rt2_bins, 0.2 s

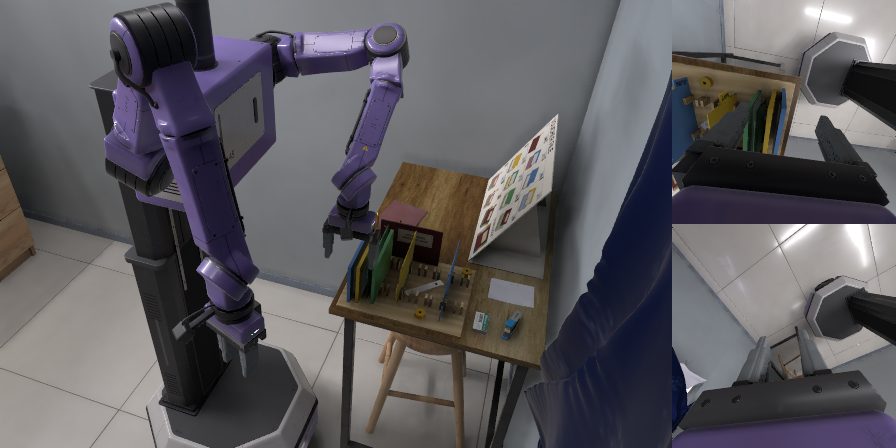R 298 -380 201, 0 0 -100, -94 35 0, 40. L 372 9 149, 0 -1 -100, -100 1 0, 94. Base. Camera 659 -935 992, -26 75 -61, 94 33 1

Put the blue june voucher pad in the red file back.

0 128 128 128 128 128 128 146 126 132 127 129 108 128 109 128 128 128
